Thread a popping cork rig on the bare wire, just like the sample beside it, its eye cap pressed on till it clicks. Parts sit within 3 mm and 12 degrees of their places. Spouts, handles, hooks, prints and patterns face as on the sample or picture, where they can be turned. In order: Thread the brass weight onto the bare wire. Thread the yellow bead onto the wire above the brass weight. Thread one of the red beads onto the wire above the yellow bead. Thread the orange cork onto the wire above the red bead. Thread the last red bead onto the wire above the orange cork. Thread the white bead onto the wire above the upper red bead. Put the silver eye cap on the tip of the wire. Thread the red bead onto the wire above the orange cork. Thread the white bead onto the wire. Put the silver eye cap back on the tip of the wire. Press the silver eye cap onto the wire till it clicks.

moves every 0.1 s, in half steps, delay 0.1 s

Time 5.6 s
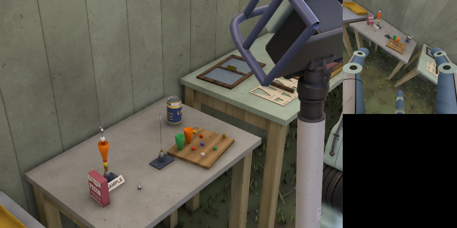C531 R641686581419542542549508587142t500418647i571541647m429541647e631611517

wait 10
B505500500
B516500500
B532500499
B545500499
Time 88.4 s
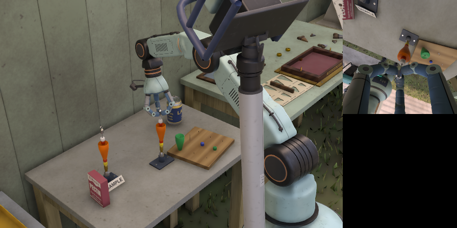C531 R483721619514595473578506563009t500487632i511505632m490506633e528638570

Rt500499500i500501499m499500500
Rt500497500i502501499m497501500
hold
hold
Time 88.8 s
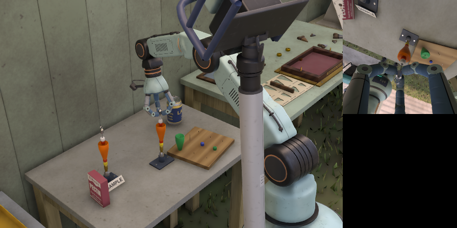C531 R483721618514595473578506563013t500485632i513506632m488507633e528638570

Rt500501500
Rt500501500
hold
Rm499501500
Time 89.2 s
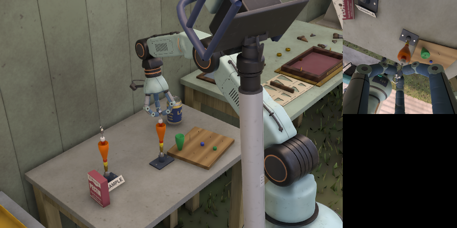C531 R483721618514595473578506563014t500485632i513506631m487507633e528638570

Ri500501501
hold
Rt500499500i501502501m499500500
R500506500t500486502i511507501m489506500
R500514500t500481504i518511506m482510505
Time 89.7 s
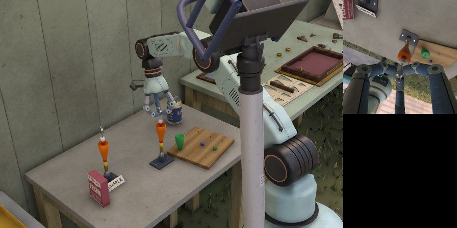C531 R483721618514595473578506563016t500484632i514508632m486508633e528638570

R500520500t500483505
R500520500
R500520500t500497501
R500522500
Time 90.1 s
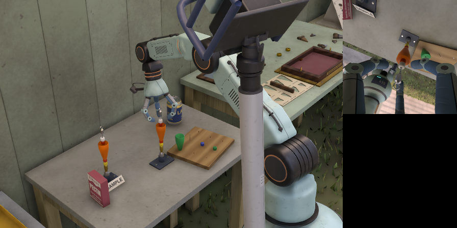C531 R483724618514595473578506563055t500465637i530518638m470518638e527639571

R500522500
R500520500
R500520500t500499501
R500520500
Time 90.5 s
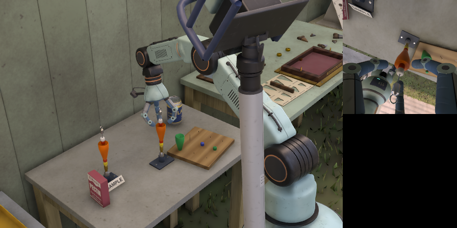C531 R483729618514595473578506563056t500464637i531518638m469518638e526641572

R500520500
R502522499
R500520500
R500516500
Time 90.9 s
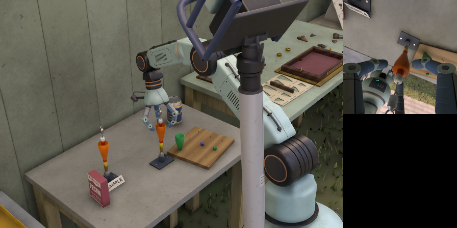C531 R483734618514595473578506563057t500463638i531518638m469518638e526643572

R500514500
R500514500
R500514500
R500514500
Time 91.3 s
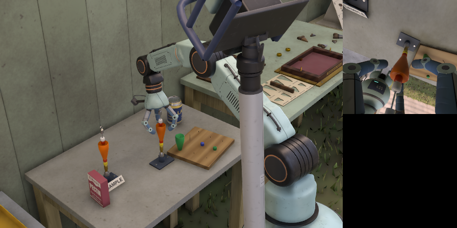C531 R483737618514595473578506563057t500463638i531518638m469518638e525644573

R500514500
R500514500
R500510500
hold
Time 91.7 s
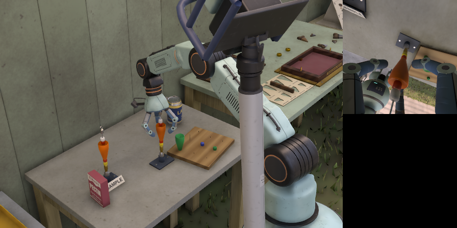C531 R483740618514595473578506563057t500463638i531518638m469518638e525645574

hold
hold
R502482499t500510495i490494495m510494495
R502458499t500512495
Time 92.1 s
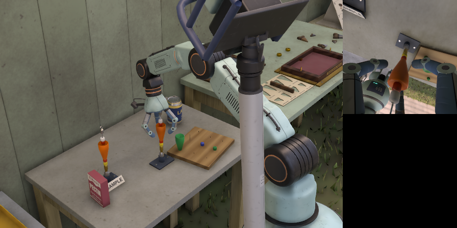C531 R483740618515595473578506563057t500463638i531518638m469518638e525646574

R500434500m509495496
R500424500t500504498i493496498m506496498
R500432500t500496501i498499498m505497499
R500448500t500490503m501500499
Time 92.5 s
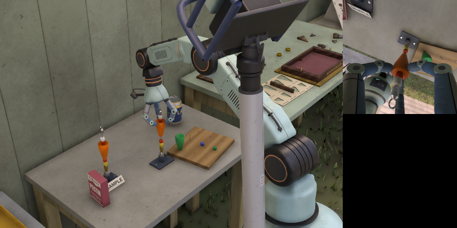C531 R483728618514595473578506563035t500474634i522513634m479512633e527640571

R500472500t500501499i488493492m510494493
R499490498t500514493i478487484m519489485
Rt500522488i472484477m524486479
Rt500515492i474485479m516491488
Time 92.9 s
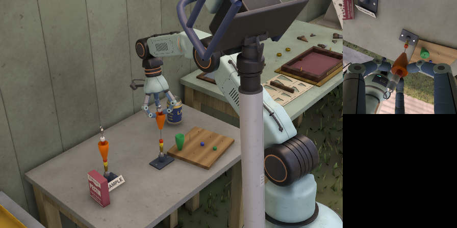C531 R483720619514595474578506563025t500475633i520511632m489506627e528638570

Rm515492489
hold
Rt500514492i476486481m514493490
Rt500512492i478487482m512494491
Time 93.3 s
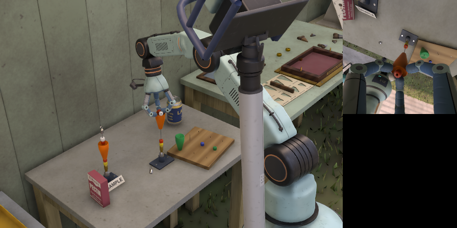C531 R483720619514595474578506563024t500475633i520511632m489506627e528638570

Rt500510494i479488484m511494493
Rt500509494i480489485m509495494
Ri481489486
Rt500508495i482489487m508496494
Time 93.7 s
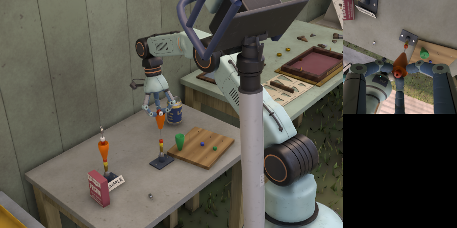C531 R483720619514595474578506563024t500475633i520512632m489506628e528638570

Rt500505497i484489489m501500500
R505500493t500504498i486489490m498501503
Rt500501500i489490493m495503505
Rt500499500i492492494m493504504
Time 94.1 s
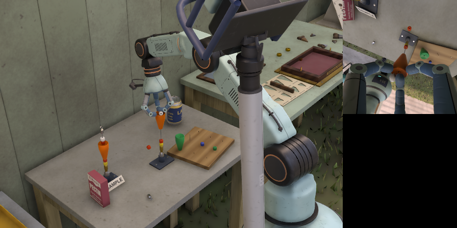C531 R483720619514595474578506563018t500476632i518512631m496502623e528638570

Rt500498501i493494496m493504504
Rt500497501i494496497m494503503
Rt500497501i495497497m496502502
Rt500497501i495498498m497502502
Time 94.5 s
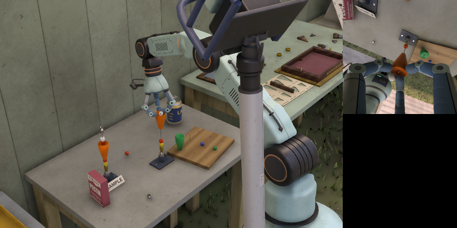C531 R483720619514595473578506563025t500474633i519511631m489507628e528638570

Ri495498498m498501501
Rt500498501i496498498m498501501
R500500496
R500498496
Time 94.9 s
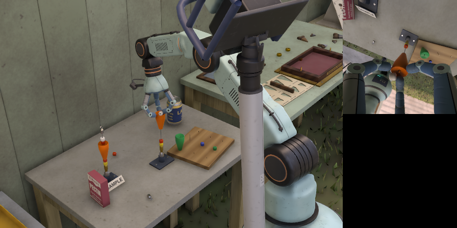C531 R483720619514595473578506563030t500471634i520512632m486508630e528638570

R500498496i496497499m499501501
R500498496
hold
Ri495497498m499500500
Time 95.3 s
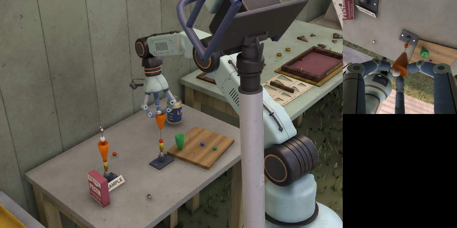C531 R483720619514595473578506563032t500470635i521512633m485509630e528638570

hold
hold
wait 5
R501502497
R501504497
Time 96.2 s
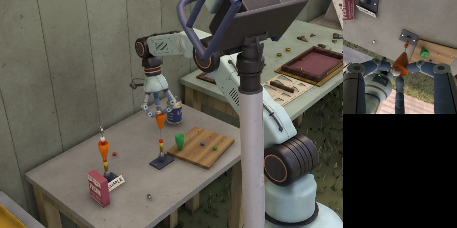C531 R483719619514595473578506563033t500470635i521512633m484509631e528638570

hold
hold
R500502496
hold
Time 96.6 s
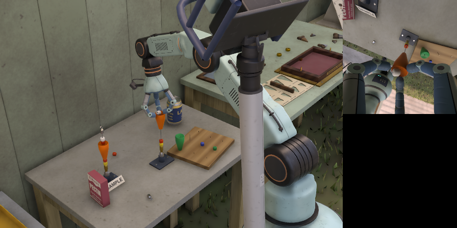C531 R483720619514595473578506563033t500470635i521512633m484509631e528638570

hold
R500510496t500500499
R500518496t500499500i498499499m497502501
R501524497t500497501i504502503m491505505
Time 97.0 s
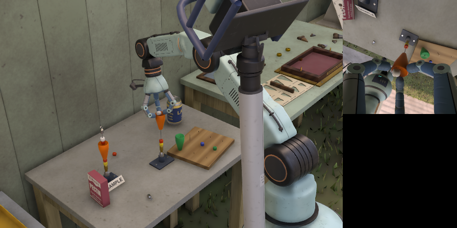C531 R483721619514595473578506563033t500470634i521512633m484509631e528638570

R501524497t500494504i510506505m486508507
R501524497t500495503i511506505m487508506
R500522500m492505503
R500522500i503502501
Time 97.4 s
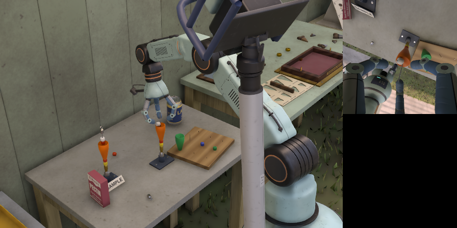C531 R483726618514595473578506563054t500464638i530518638m470517638e527640571

R500522500
R500520500
R500520500
R500522500
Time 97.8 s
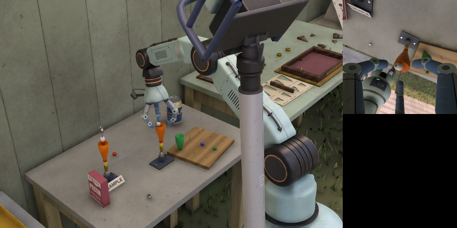C531 R483730618514595473578506563057t500464638i532519638m468518638e526641572

R500522500
R500518500
R500516500
R500514500
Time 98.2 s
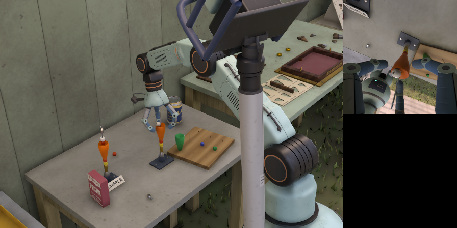C531 R483735618514595473578506563057t500464638i532519638m468518638e526643573

R500514500
R500514500
R500514500
R500514500
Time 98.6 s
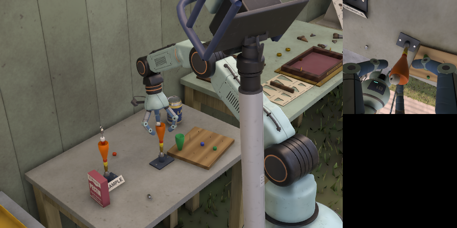C531 R483738618514595473578506563057t500464638i532519638m468518638e525644573

R500514500
R500514500
R500512500
R500508500
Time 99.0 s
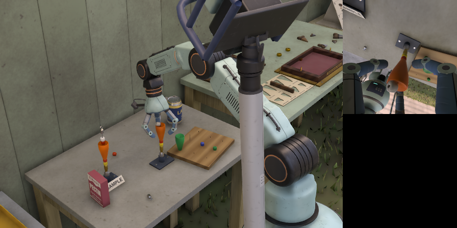C531 R483741618514595473578506563057t500464638i532519638m468518638e525645574

hold
hold
hold
R500478500t500510496i490494495m510494495
R500452500t500512495
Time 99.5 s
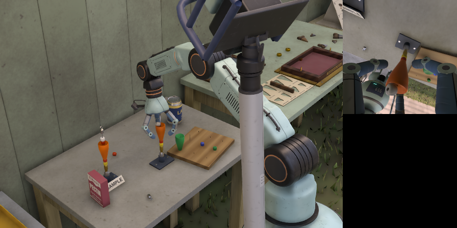C531 R483742618514595473578506563057t500464638i532519638m468518638e525646574

R500430500i491495496m509495496
R500422500i493496498m507496498
R500428500t500499501i499499499
R500444500t500491503i498499499m501499499
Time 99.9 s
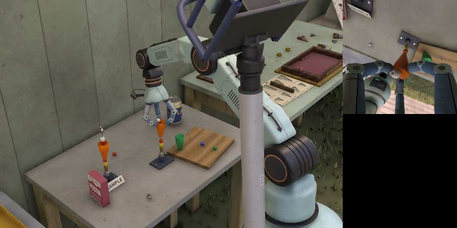C531 R483728618514595473578506563035t500475633i522513634m479512633e527640571

R499468498t500501499i487493492m511494493
R499490498t500512493i478487483m520489484
Rt500521489i472484476m525486478
Rt500516491
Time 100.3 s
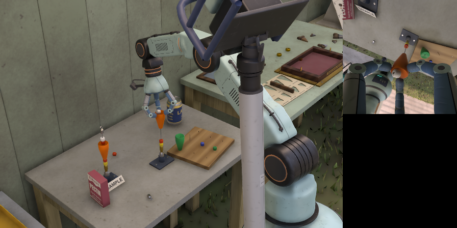C531 R484720619514595473578506563033t500474633i522512633m481510632e528638570

Rt500515492
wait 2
Rt500511495i476487482m521489483
Rt500506497i480490487m517492488
Rt500502499i485493491m513494492
Rt500500501i487494493m510496494
Rt500499501i489496494m508497495
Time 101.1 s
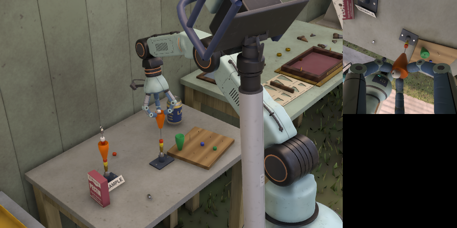C531 R484720619514595474578506563032t500474633i522512633m481510632e528638570

Rt500498501i490496495m507498496
Ri491497495m506498496
R498500497t500498500i493498496m505499497
R498496497i494497497m504498498
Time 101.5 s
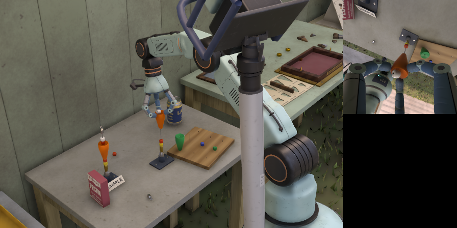C531 R483720619514595473578506563034t500472635i522512633m481510632e528638570

Rt500498500
Rm504498498
Ri494497497m503499498
hold
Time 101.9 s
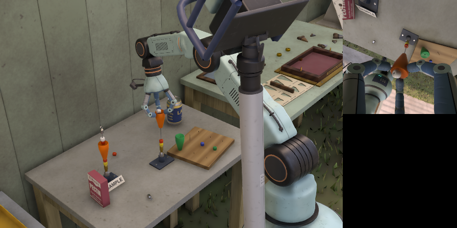C531 R483720619514595473578506563036t500470635i522512633m481510632e528638570

hold
hold
Ri495497497
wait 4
Rt500501500i493496496m505497497
Rt500508497i485491490m513493492
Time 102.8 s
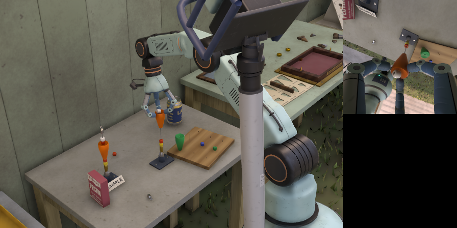C531 R483720619514595473578506563036t500469635i522512633m481511632e528638570

Rt500516492i476487482m521488484
Rt500518490i473485477m524487479
Rt500516492i472485477m525487479
Rt500515493
Rt500514493i473486478
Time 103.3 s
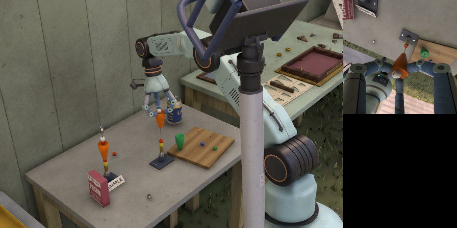C531 R484720619514595473578506563032t500475633i522512633m481510632e528638570

Rt500513493m524487480
Rt500513494i474486480m523488481
R496498497t500511494i478489485m519490486
R496486497t500504498i491495495m508496495
R498468497500500500500t500499500i501500500m499500500
R504446491t500497500i503501500m497501500
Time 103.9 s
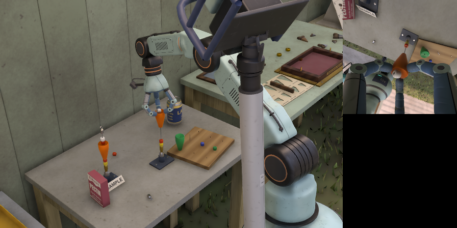C531 R483718619514595473578506563032t500474633i522512633m481510632e528638570

R509432483504500503500t500495500i504502500m496502500
R519442476513500511500t500492503i513508508m485509509
R529464466522500520500t500489511i514509513m486509512
R536476457527500524500t500489511i510506510m487508511
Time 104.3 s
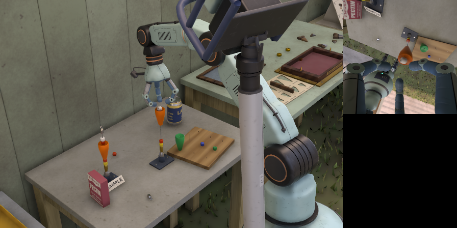C531 R485706616511597478578506563045t500469634i528516636m475513635e533628563

R538480454529500523500i503502504
R540480453529500523500
R540482453527500524500i499500500
R539484455526500522500i499500500
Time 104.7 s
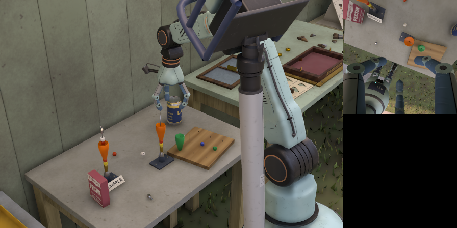C531 R493702607492600499576506564070t500458645i538522646m462521645e549609544

R536484457525500520500t500499500
R527488467518498515500
R518494479512500509500
R509498491
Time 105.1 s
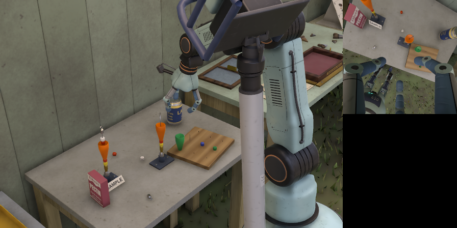C531 R500698598477596516575507566071t500457645i538522646m462521645e563601526

hold
hold
hold
hold
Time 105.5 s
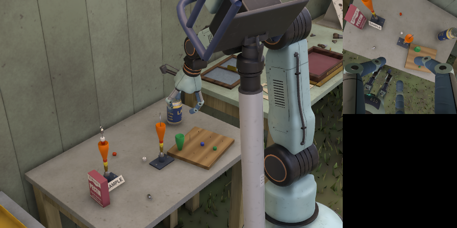C531 R501698597475595519575506565071t500457645i538522646m462521645e565600524

B504500500
B515500500
B530500500
B540500500
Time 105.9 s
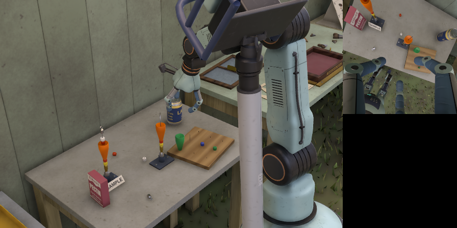C531 R499697600475595519575506565071t500457645i538522646m462521645e563600526

B540500500
B529500500
B513500500
hold
